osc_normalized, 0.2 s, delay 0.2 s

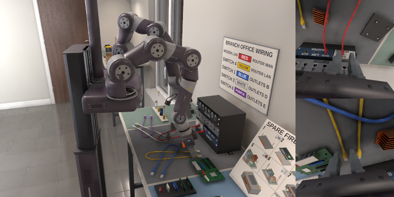R 394 -141 26, 36 -2 -93, 4 100 0, 28. L 414 68 133, 37 3 -93, -6 100 0, 22. Base. Camera 115 -1140 735, 5 93 -38, 100 -6 -2

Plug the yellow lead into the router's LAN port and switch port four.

[0.014, -0.004, -0.018, 0.000, 0.000, 0.000, 0.41, 0.000, 0.000, 0.000, 0.000, 0.000, 0.000, 0.54, 0.000, 0.000, 0.000]
